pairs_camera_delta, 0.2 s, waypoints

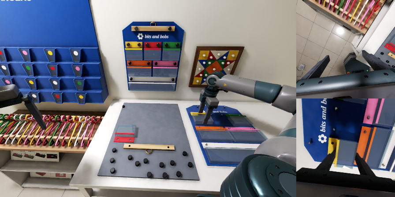R 340 118 743, 0 84 54, -3 54 -84, 72. L -447 123 407, 0 84 54, 82 -31 48, 128. Base. Head -35 33. Camera 1344, 0 -84 -55

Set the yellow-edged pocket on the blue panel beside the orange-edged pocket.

R: position x=+0 y=+10 z=+7 rotation rx=+0.1 ry=+0.0 rz=+0.0 grip=-3 | L: position x=+0 y=+0 z=+0 rotation rx=+0.1 ry=+0.0 rz=+0.0 | base forward=+0 left=+0 turn_left=+0.0 | head pan=+0.1 tilt=+0.1
